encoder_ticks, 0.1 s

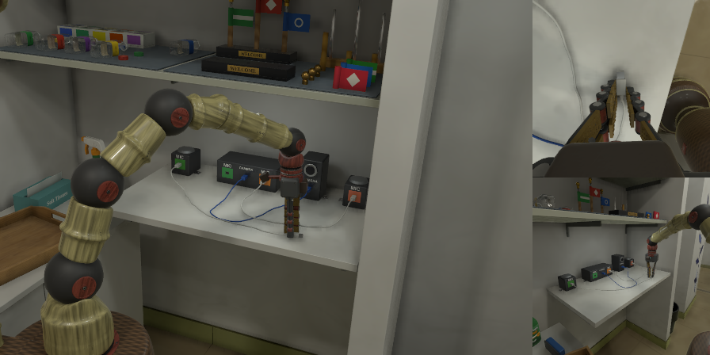R joints 40 18 23 73 -3 63 50, 526 -433 22, 0 -6 -100, -100 -2 0, 15. Torso joints 24. Base. Camera -938 -603 770, 92 16 -37, 19 -98 5
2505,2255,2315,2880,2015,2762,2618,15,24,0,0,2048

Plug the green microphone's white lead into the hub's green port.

2503,2252,2315,2882,2015,2762,2620,0,24,0,0,2048
